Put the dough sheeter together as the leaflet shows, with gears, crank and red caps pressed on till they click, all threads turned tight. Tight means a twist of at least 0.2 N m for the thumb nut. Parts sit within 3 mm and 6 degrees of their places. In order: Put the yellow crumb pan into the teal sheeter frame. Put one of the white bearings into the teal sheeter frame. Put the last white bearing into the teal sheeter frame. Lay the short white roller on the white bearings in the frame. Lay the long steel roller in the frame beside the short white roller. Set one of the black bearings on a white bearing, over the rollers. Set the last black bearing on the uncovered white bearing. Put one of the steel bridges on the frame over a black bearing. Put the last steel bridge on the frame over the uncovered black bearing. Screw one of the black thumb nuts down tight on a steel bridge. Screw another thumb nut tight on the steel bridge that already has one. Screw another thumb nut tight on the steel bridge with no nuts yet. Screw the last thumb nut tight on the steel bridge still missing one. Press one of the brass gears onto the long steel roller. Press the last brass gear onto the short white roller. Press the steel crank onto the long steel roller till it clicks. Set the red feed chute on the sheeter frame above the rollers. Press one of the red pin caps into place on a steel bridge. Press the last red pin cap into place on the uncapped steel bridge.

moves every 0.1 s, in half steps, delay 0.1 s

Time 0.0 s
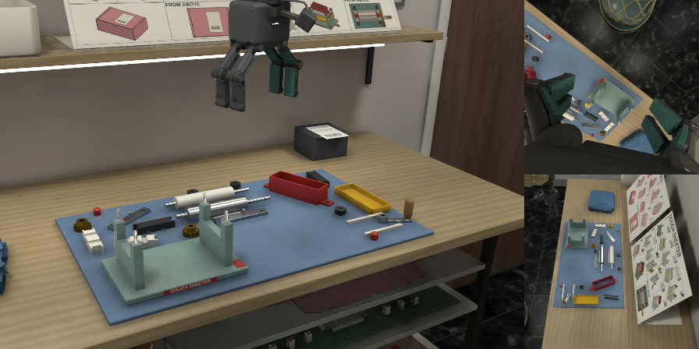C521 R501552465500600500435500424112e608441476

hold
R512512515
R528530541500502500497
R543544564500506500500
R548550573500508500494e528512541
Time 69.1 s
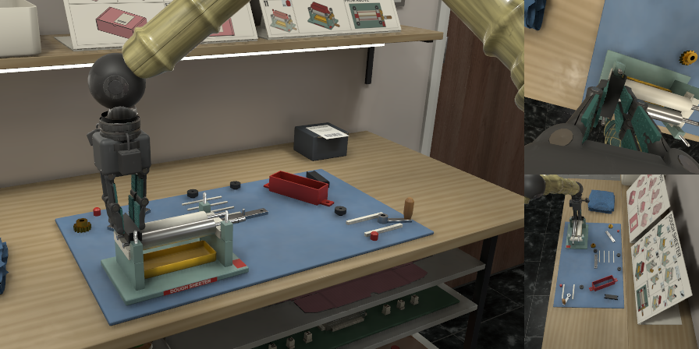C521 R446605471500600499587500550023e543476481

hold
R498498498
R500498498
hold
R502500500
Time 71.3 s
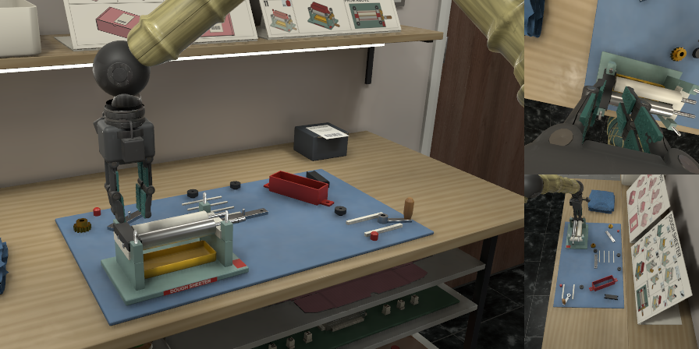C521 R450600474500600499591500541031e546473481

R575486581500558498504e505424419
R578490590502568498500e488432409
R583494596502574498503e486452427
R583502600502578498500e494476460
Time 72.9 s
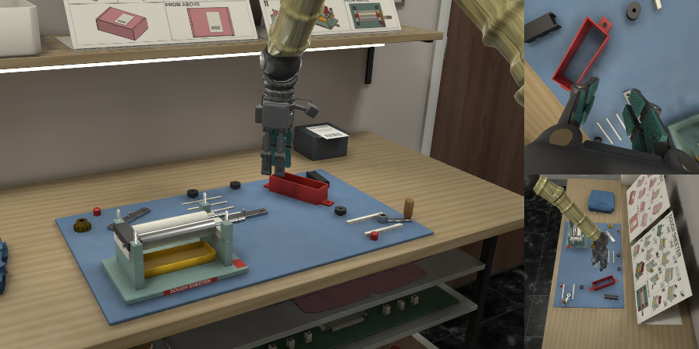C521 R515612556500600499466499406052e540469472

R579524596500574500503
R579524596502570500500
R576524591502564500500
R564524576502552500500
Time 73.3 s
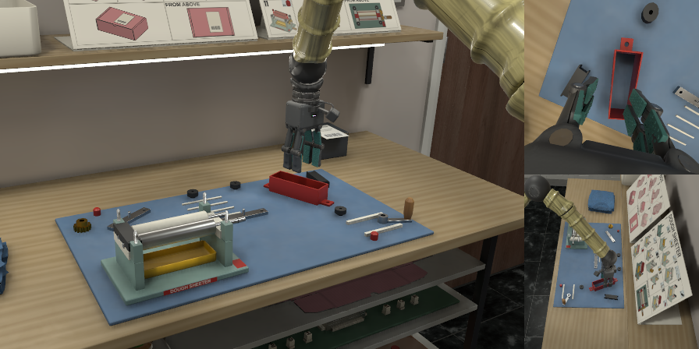C521 R531618578500600498422499438055e539481483

R552524557502540500500
R538522534504528500500
R524518514504518500500
R512504497
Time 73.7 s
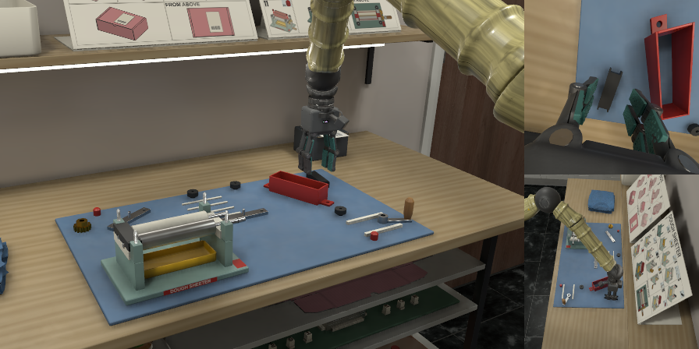C521 R540626592500600498408499461055e541489490

hold
hold
R504482479502500500500
hold
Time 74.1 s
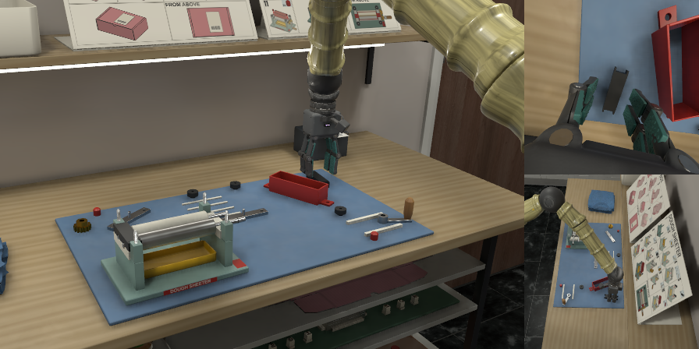C521 R541627593500600499407499463055e541485487

R498490484500498500481
R497506486
R502528482
R506538481
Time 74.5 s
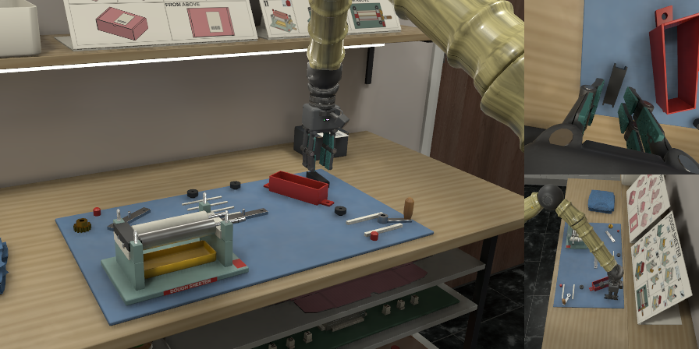C521 R540624593499600501407500463036e541482485

R506536483
R503530488
R499522494
hold
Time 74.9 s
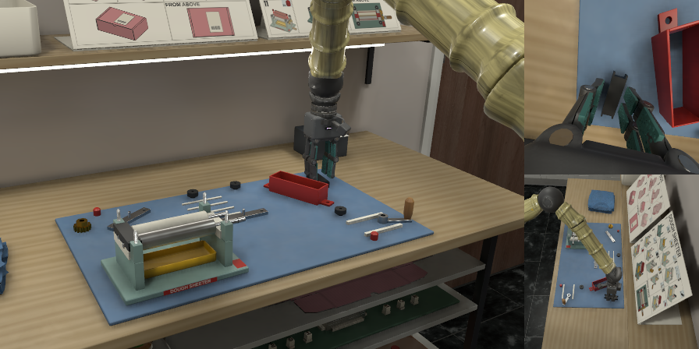C521 R542629591500600499407500463036e541486488

hold
hold
R494504499500500500478
hold
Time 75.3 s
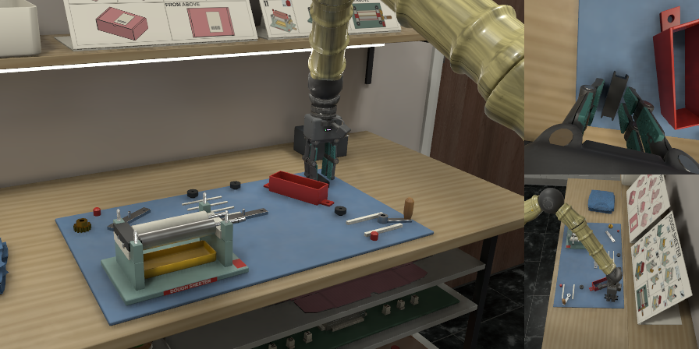C521 R542630591500600499407500463036e541488489

hold
hold
hold
hold
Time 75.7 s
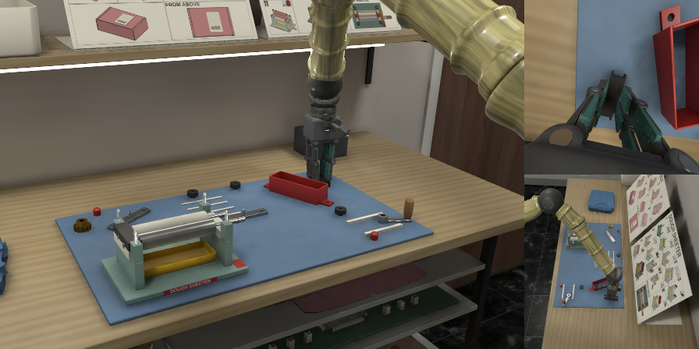C521 R542630592500600499407500464023e541488490

hold
hold
R494504497
R492504497
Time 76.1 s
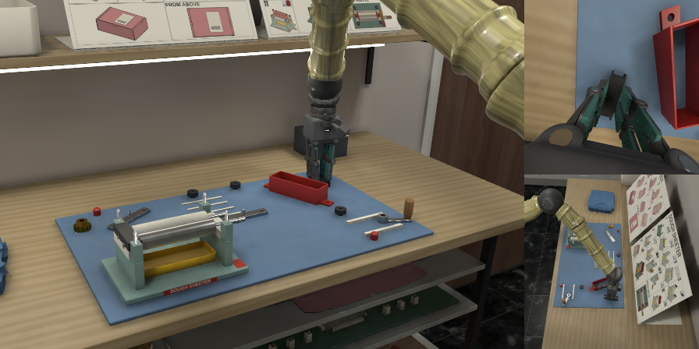C521 R542630592500600499407500464023e541489490

hold
hold
hold
R493486493
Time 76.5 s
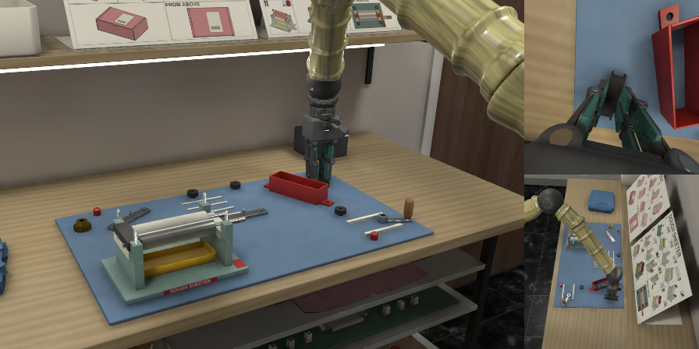C521 R541630591500600499407500464023e540489490

R490466485500498500500
R483450472e485536514
R475446454498498498500e479532506
R463444436498496498500e474524497
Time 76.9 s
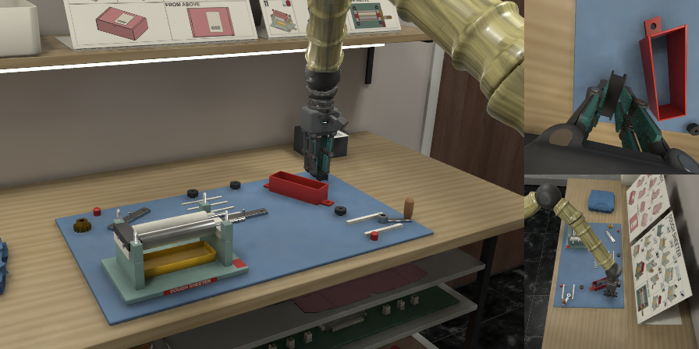C521 R539624589500600499407500463023e539485486

R453448420
R446458409500496500500
R444468405500496500500
R444476403500496502500
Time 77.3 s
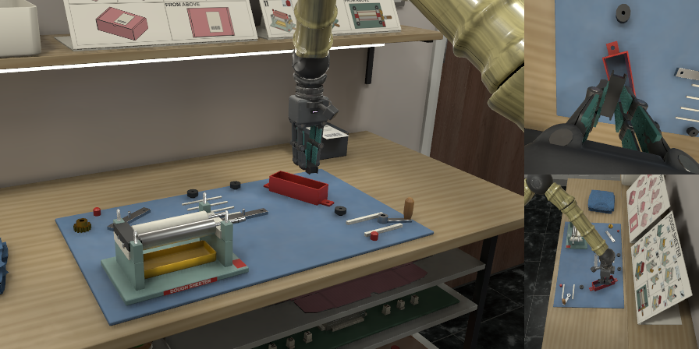C521 R529613571501600499408500461023e534473471

R442482406500496502500
R442484408498496500500
R442486410498496500500e458528484
R440488412498494500500
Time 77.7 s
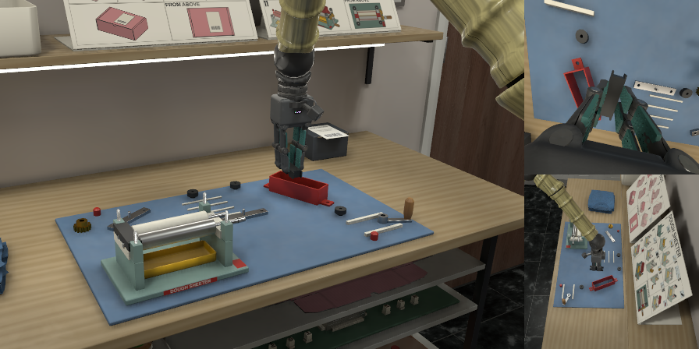C521 R518608550500600500409500458023e530465456

R441490414
R443490418498496500500
R443492420498496500500
R443494422498496500500
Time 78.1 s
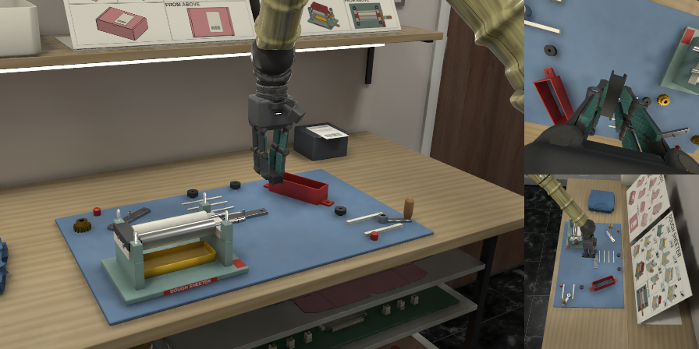C521 R507603529500600501411500455023e524463442

R442496424498496500500
R443490418498496500500e484486425
R448478407e485486419
R456476408500496502500e490488425
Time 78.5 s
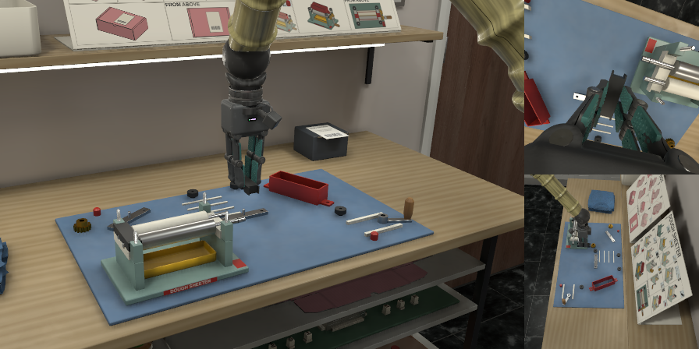C521 R495602514500600500412500453023e520461428

R459480418e492494441
R467488435e492500461
R473498457500498500500e491504475
R477514474e491506487
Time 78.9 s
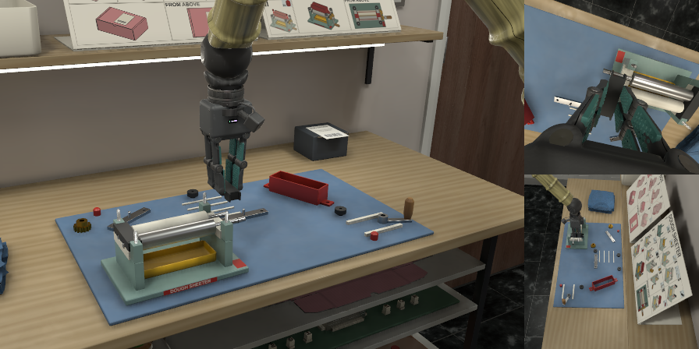C521 R487597496499600501413500451023e518459413

R480524480
R488522479498500500500
R494524483
R499516494
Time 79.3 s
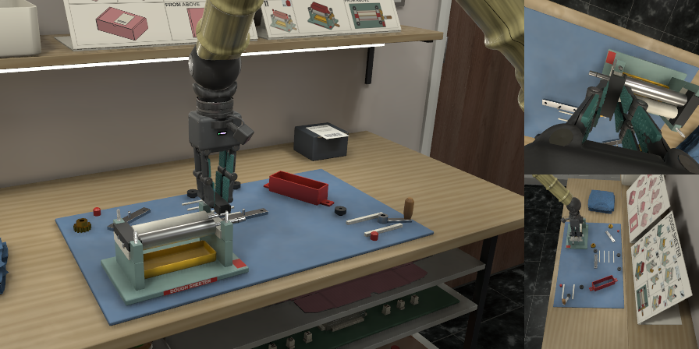C521 R482602491500600500413500451023e516460411

hold
hold
hold
hold
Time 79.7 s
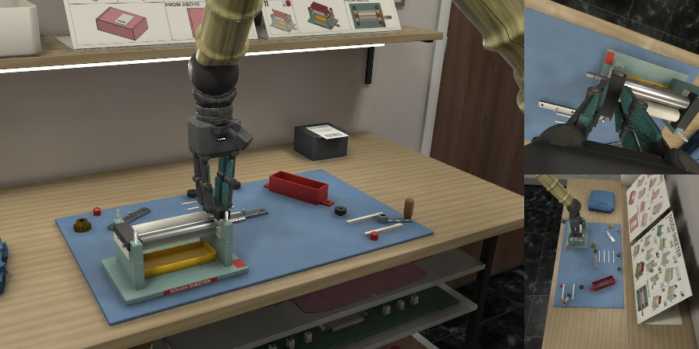C521 R482604491499600499413499451023e515461412

hold
hold
R504496502
hold
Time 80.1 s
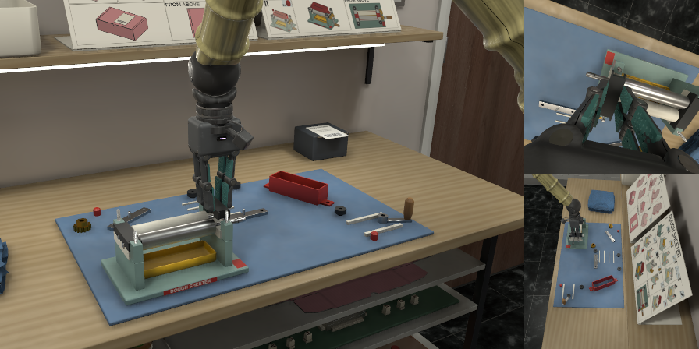C521 R482604491499600499413499451023e515461412

hold
hold
hold
R500500498
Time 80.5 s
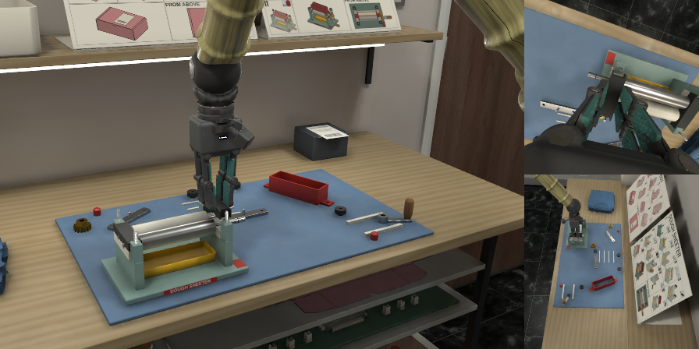C521 R483603491499600499413499451023e516461412

R502502498
R502506498500500498500
R500508500
R500508500
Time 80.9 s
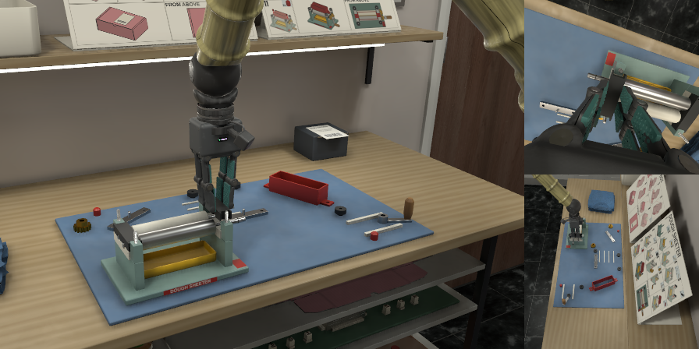C521 R483604491500600499413500451023e515461412

R502508500
R502508498
R502512498
R500500500500500500500
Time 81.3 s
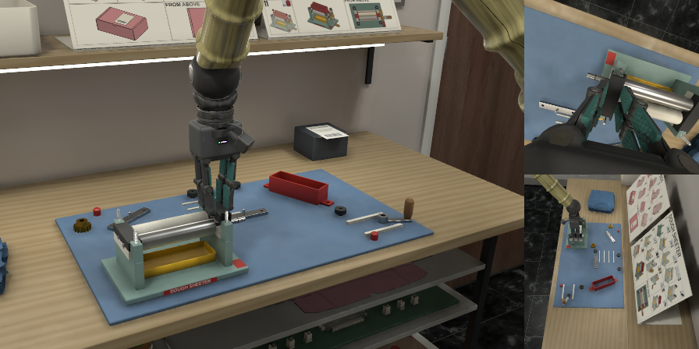C521 R483605491500600501413500451023e515462412

hold
hold
hold
hold
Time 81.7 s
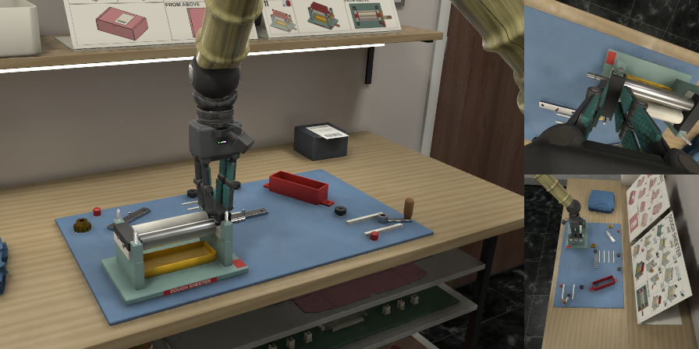C521 R483605491500600500413500451023e515462412

hold
R502500498498500500500
hold
R504502498
hold
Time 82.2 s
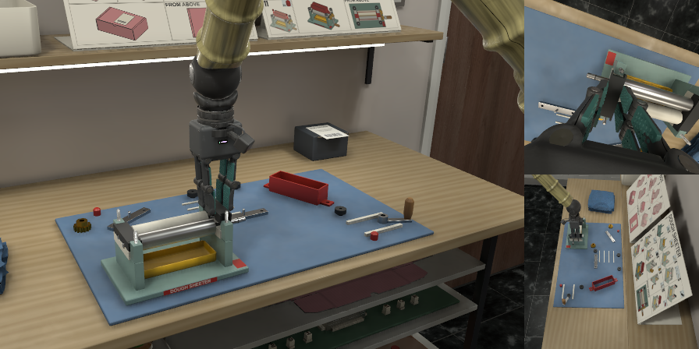C521 R483605491500600500413499451023e515461413

R502502500
hold
hold
R500498500
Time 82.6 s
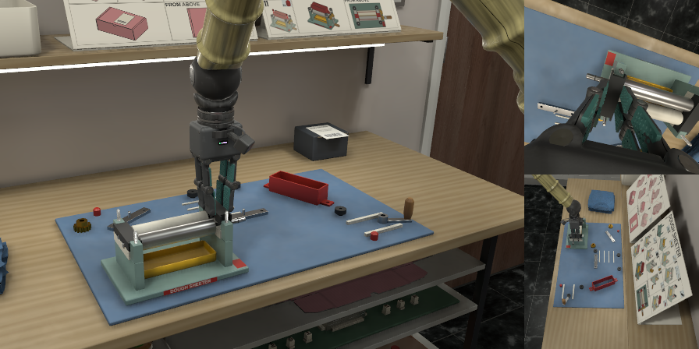C521 R483606491500600499413499451023e515462413

hold
R500500498
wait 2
R502498498
hold
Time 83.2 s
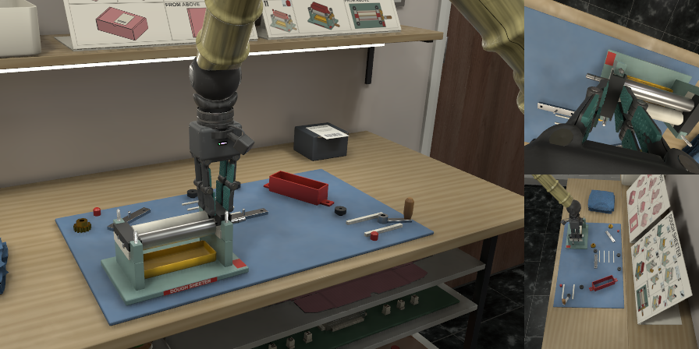C521 R483606491500600499413500451023e515462413

R502500500
R500504500
R500508500
R500508500
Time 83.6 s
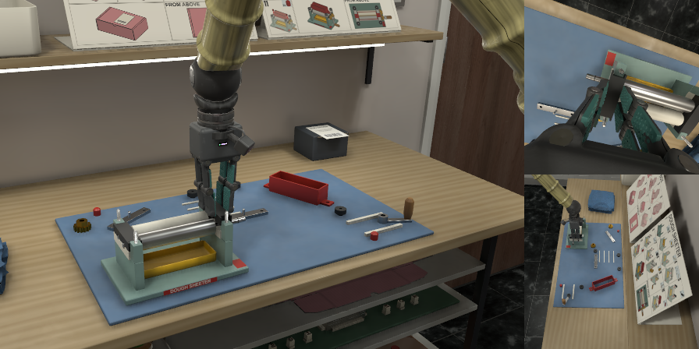C521 R483606491500600499413499451023e515462414

R502508500
hold
R502500500500500500510
R500498500502500500508
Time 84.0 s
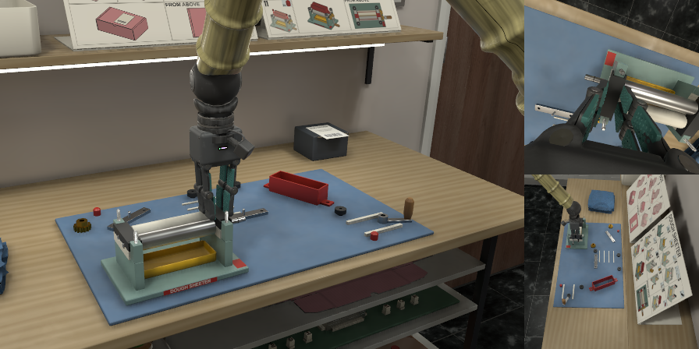C521 R483608491500600499413499451023e514463415

hold
hold
R502500498
hold
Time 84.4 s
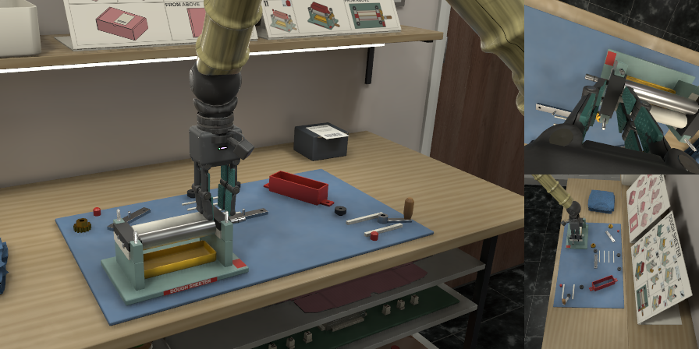C521 R483608491500600500413500451031e514463414

hold
hold
R500476500
R498454502500502500500
R481448512498512500500
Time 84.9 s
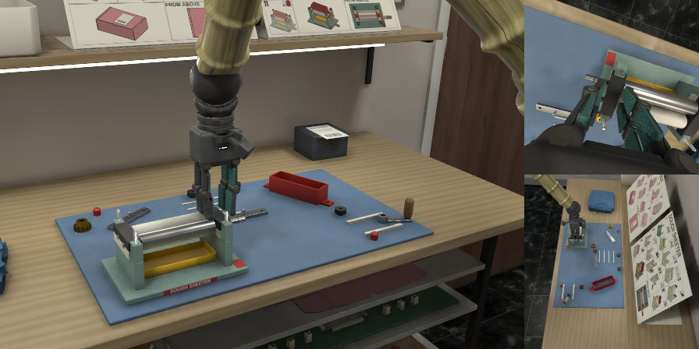C521 R483608491500600500413500451031e515462413

R460458524498522498508
R432478543498534498500
R414498557500544498509e438572505
R409518568500552500500e430592520
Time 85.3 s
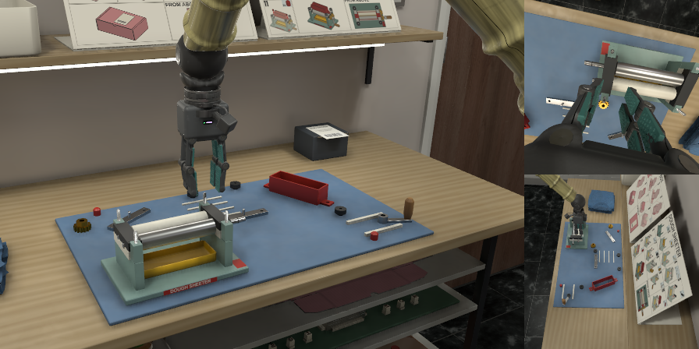C521 R475598496500600499406500465039e512465411

R409534572500558500507
R413548576500560502500
R416556577502560502500
R419558575502556502500
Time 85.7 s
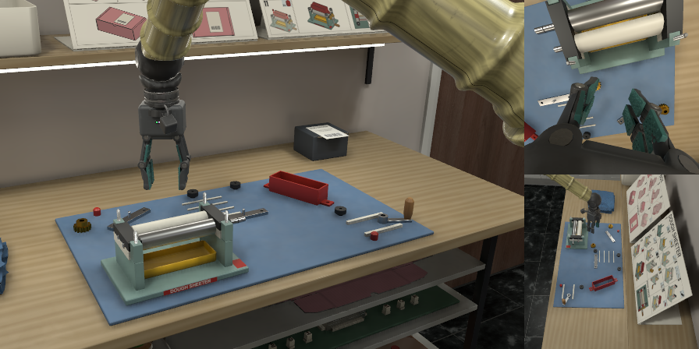C521 R455604511501600498400501505053e497486417

R423556571502552502500e462610554
R434552561502544504500e471600549
R447550548502534504500e483582546
R467544530502522504500
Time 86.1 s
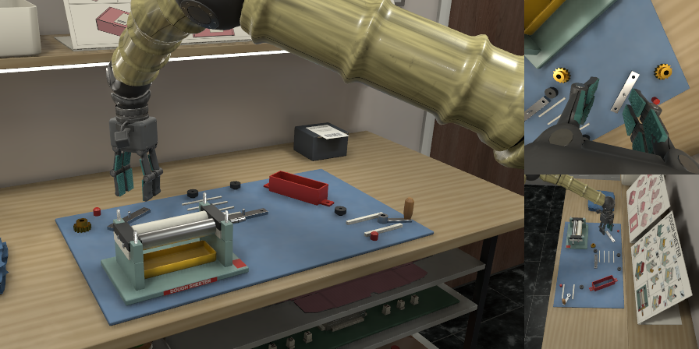C521 R440614525501600499408502538053e489509428

R486536516502512502500
R494518505
R500504500500502502500
hold
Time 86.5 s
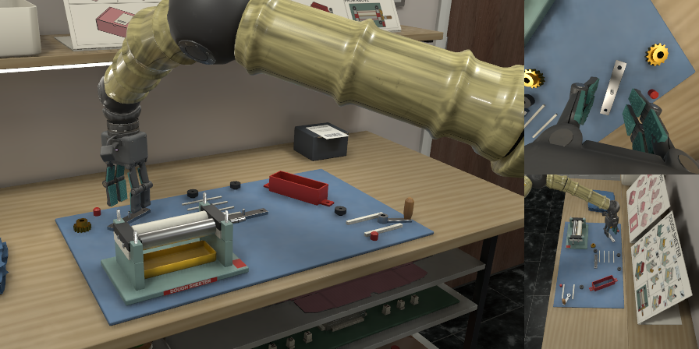C521 R434624531501600499414501551053e487518433

R504496496
hold
hold
hold
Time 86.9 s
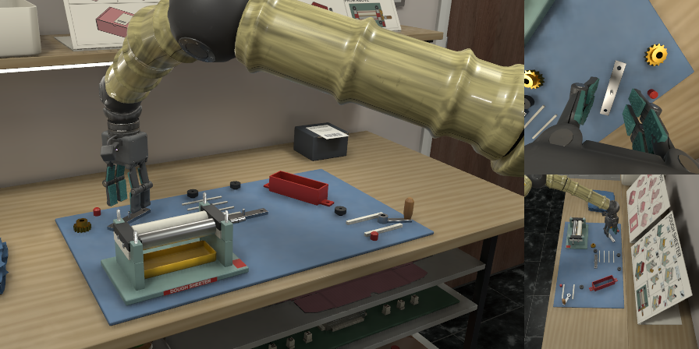C521 R434623530500600499414500552053e487517433

R502502500
hold
hold
hold
